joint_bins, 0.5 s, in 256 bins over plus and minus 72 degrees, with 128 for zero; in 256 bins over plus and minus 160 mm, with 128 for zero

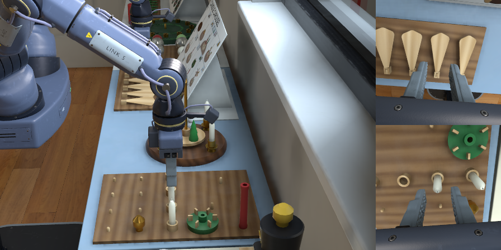R joints 46 37 23 86 -39 56 -7, 461 -464 100, 0 0 -100, 0 -100 0, 34. L joints -17 28 -14 118 -22 38 22, 394 185 124, 0 0 -100, 0 -100 0, 30. Torso joints 505. Base. Camera 442 -1519 743, 5 90 -44, 100 -6 -1

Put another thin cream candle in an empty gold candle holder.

128 132 126 129 126 123 129 79 128 128 128 128 128 128 128 70 128 128 128 128
